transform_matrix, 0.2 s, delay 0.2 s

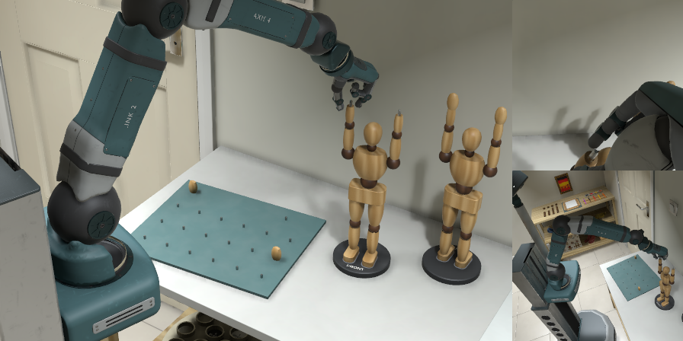R 675 44 385, 9 26 -96, 95 -32 0, 14, tips 16 26 124, 16 66 126, 7 44 64. Camera -395 -1052 1194, 51 67 -54, 80 -60 0
matrix: 0.305 0.948 0.086 0.675 0.912 -0.317 0.260 0.044 0.274 -0.001 -0.962 0.385; gripper: 0.014; thumb: 0.016 0.026 0.124; index: 0.016 0.066 0.126; middle: 0.007 0.044 0.064

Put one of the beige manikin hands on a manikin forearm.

matrix: 0.169 0.984 0.047 0.652 0.954 -0.176 0.244 0.115 0.248 0.003 -0.969 0.424; gripper: 0.018; thumb: 0.015 0.024 0.124; index: 0.016 0.070 0.126; middle: 0.007 0.043 0.074
